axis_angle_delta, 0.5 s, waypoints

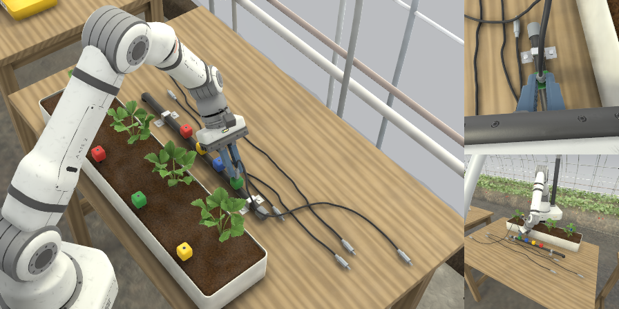R 477 -295 74, -39 -42 -82, -73 68 -1, 11. Base. Camera -438 -504 1252, 62 15 -77, 24 -97 1

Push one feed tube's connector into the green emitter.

position: -0.2 -0.1 -1.9; rotation: 0.88 -0.46 -0.10 2.0; gripper: 0.0
base: 0.0 0.0 0.0
